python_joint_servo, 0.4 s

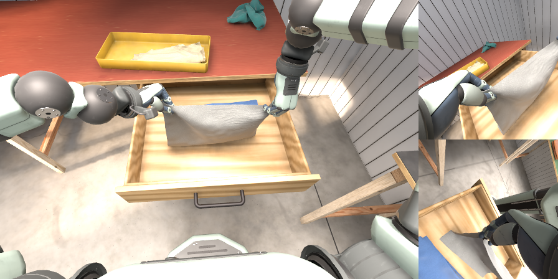R joints 139 22 37 94 60 -57 142, 474 -204 957, 39 17 -90, -91 -8 -41, 0, tips 11 45 101, 17 34 102, 3 45 106, -11 38 102. L joints 104 52 89 127 52 18 -23, 478 72 959, 4 -44 -90, -97 20 -14, 0, tips 12 -37 104, 18 -42 106, 3 -39 106, -11 -38 102. Torso joints 652. Base. Head -4 58. Camera 123 -5 1370, 53 -4 -85, -7 -100 0
right.servo_j([2.431, 0.389, 0.645, 1.643, 1.047, -0.991, 2.477])
right.gripper.move(0.000)
right.move_thumb(0.011, 0.045, 0.101)
right.move_index(0.017, 0.034, 0.102)
right.move_middle(0.003, 0.045, 0.106)
right.move_ring(-0.011, 0.038, 0.102)
left.servo_j([1.820, 0.914, 1.553, 2.218, 0.907, 0.317, -0.393])
left.gripper.move(0.000)
left.move_thumb(0.012, -0.037, 0.104)
left.move_index(0.018, -0.042, 0.106)
left.move_middle(0.003, -0.039, 0.106)
left.move_ring(-0.011, -0.038, 0.102)
torso.move(0.652)
base.move(0.000, 0.000, 0.000)
head.move(-0.071, 1.011)

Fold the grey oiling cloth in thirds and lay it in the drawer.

right.servo_j([2.431, 0.388, 0.645, 1.642, 1.048, -0.992, 2.476])
right.move_thumb(0.018, 0.072, 0.080)
right.move_index(0.015, 0.017, 0.091)
right.move_middle(0.004, 0.031, 0.099)
right.move_ring(-0.011, 0.039, 0.102)
left.servo_j([1.822, 0.913, 1.554, 2.217, 0.909, 0.316, -0.393])
left.move_thumb(0.019, -0.075, 0.077)
left.move_index(0.014, -0.017, 0.092)
left.move_middle(0.005, -0.026, 0.097)
left.move_ring(-0.011, -0.039, 0.102)
